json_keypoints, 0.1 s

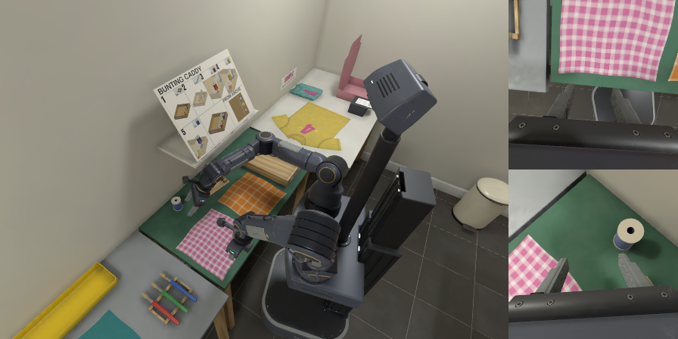R 634 39 78, 47 32 -82, 56 -83 0, 75. L 349 198 126, 20 -5 -98, -26 -97 0, 55. Base. Camera 167 640 1065, 19 -67 -72, -96 -29 2
{"right": {"points": [577.0, 0.6, 176.1, 606.9, 78.6, 77.7, 660.3, 0.0, 77.6]}, "left": {"points": [324.5, 204.6, 243.0, 339.2, 162.0, 125.6, 358.4, 234.7, 125.7]}, "base": [0.0, 0.0, 0.000]}

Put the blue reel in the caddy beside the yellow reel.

{"right": {"points": [584.3, -7.4, 174.4, 613.6, 70.7, 75.9, 667.6, -7.4, 75.8]}, "left": {"points": [324.6, 204.6, 242.9, 339.3, 162.1, 125.5, 358.5, 234.8, 125.7]}, "base": [0.0, -0.2, 0.000]}
